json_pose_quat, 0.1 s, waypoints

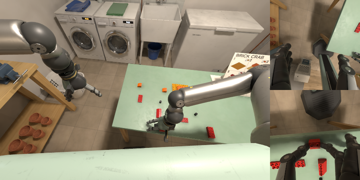R 292 -180 843, 0 1 -100, 19 98 1, 25, tips 0 -23 144, 23 86 141, 0 20 146, -23 90 139. L 421 242 1060, 0 0 -100, 0 -100 0, 126, tips 0 76 145, 23 -74 147, 0 -74 147, -23 -74 147. Base. Camera 126 -3 1528, 56 -2 -83, -4 -100 0
{"right": {"position": [0.292, -0.180, 0.843], "rotation": [0.002, 0.098, 0.995, 0.004], "gripper": 0.025, "thumb": [0.000, -0.023, 0.144], "index": [0.023, 0.086, 0.141], "middle": [0.000, 0.020, 0.146], "ring": [-0.023, 0.090, 0.139]}, "left": {"position": [0.421, 0.242, 1.060], "rotation": [0.000, 1.000, 0.000, -0.001], "gripper": 0.126, "thumb": [0.000, 0.076, 0.145], "index": [0.023, -0.074, 0.147], "middle": [0.000, -0.074, 0.147], "ring": [-0.023, -0.074, 0.147]}, "base": [0.000, 0.000, 0.000]}

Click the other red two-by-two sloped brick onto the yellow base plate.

{"right": {"position": [0.292, -0.179, 0.850], "rotation": [0.002, 0.094, 0.996, 0.005], "gripper": 0.010, "thumb": [0.000, 0.001, 0.133], "index": [0.023, 0.080, 0.144], "middle": [0.000, -0.016, 0.126], "ring": [-0.023, 0.087, 0.141]}, "left": {"rotation": [0.000, 1.000, 0.000, 0.000]}}
